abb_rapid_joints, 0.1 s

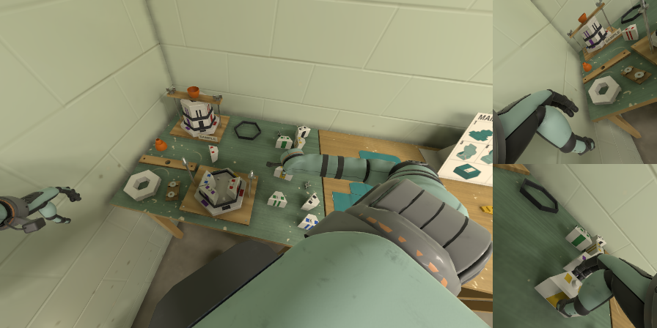R joints -1 67 -27 119 45 -96 129, 343 -432 50, 0 0 -100, 60 -80 0, 43, tips 13 11 105, 17 68 106, 3 65 106. L joints 30 57 -23 113 76 -84 47, 487 259 192, 0 0 -100, -94 34 0, 50, tips 13 -8 105, 17 -71 106, 4 -71 105. Torso joints 303. Base. Head -33 50. Camera 91 -42 644, 49 -35 -80, -54 -84 4
T_ROB_R: MoveAbsJ [-0.8,67.2,-26.9,119.4,45.1,-96.1,128.7], vmax, fine, tool0;
T_ROB_R: g_MoveTo 42.7;
T_ROB_R: Set_thumb [12.8,11.2,104.6];
T_ROB_R: Set_index [17.4,67.7,105.6];
T_ROB_R: Set_middle [3.3,65.4,105.6];
T_ROB_L: MoveAbsJ [30.2,56.9,-22.8,113.2,75.9,-84.3,47.3], vmax, fine, tool0;
T_ROB_L: g_MoveTo 50.3;
T_ROB_L: Set_thumb [12.7,-7.7,104.5];
T_ROB_L: Set_index [17.3,-70.8,105.5];
T_ROB_L: Set_middle [3.7,-70.6,105.3];
Set_torso [303.5];
Set_base [0.0,0.0,0.0];
Set_head [-32.5,49.8];

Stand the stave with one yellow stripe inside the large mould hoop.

T_ROB_R: g_MoveTo 34.2;
T_ROB_R: Set_thumb [12.8,15.2,104.6];
T_ROB_R: Set_index [17.4,62.7,105.6];
T_ROB_R: Set_middle [3.3,59.4,105.6];
T_ROB_L: g_MoveTo 51.1;
T_ROB_L: Set_thumb [12.3,-7.1,104.5];
T_ROB_L: Set_index [17.3,-71.0,105.5];
T_ROB_L: Set_middle [3.7,-71.0,105.3];
